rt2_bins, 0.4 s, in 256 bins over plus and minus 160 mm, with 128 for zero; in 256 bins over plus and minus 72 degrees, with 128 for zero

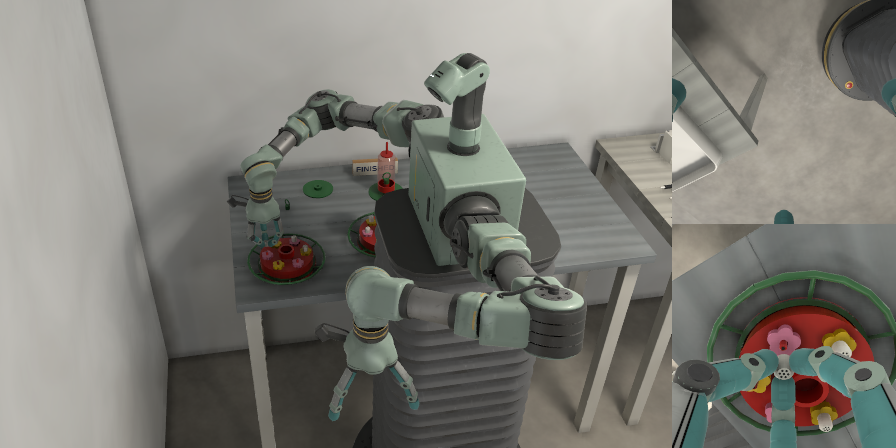R 453 -323 91, 0 0 -100, -84 -55 0, 10, tips 0 -13 146, 12 6 146, -11 6 146. L 303 422 317, 0 0 -100, 0 -100 0, 142, tips 0 82 147, 71 -41 147, -71 -41 147. Base. Camera 474 1263 1352, -11 -79 -61, -99 15 -2

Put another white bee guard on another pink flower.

0 128 129 114 127 128 133 255 128 128 128 128 128 128 128 128 128 128 128 128 128 128 128 0 128 128 128 128 128 128 128 128 128 128 128 128
